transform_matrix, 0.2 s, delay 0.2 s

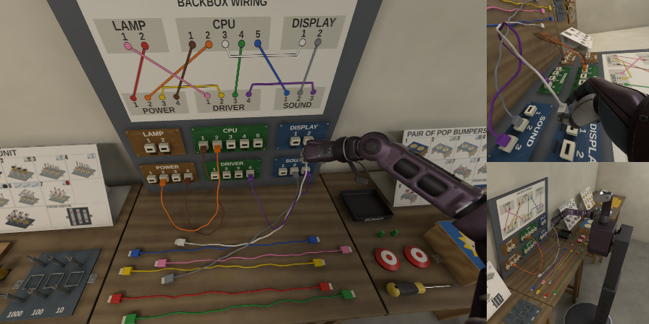R 571 -239 1114, 66 -1 -75, 7 100 5, 6, tips 12 27 105, 14 53 106, 6 38 53, -9 36 47, -18 35 43. Base. Head -4 43. Camera 134 -10 1527, 73 -6 -68, -8 -100 0
matrix: -0.745 0.065 0.663 0.571 0.083 0.997 -0.005 -0.239 -0.661 0.051 -0.748 1.114; gripper: 0.006; thumb: 0.012 0.027 0.105; index: 0.014 0.053 0.106; middle: 0.006 0.038 0.053; ring: -0.009 0.036 0.047; little: -0.018 0.035 0.043
base: 0.000 0.000 0.000
head: -0.078 0.752

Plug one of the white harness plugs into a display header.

matrix: -0.751 -0.030 0.659 0.608 0.013 0.998 0.060 -0.232 -0.660 0.054 -0.749 1.120; gripper: 0.000; thumb: 0.015 0.044 0.099; index: 0.015 0.036 0.099; middle: 0.006 0.037 0.053
base: 0.000 0.000 0.001
head: -0.079 0.752
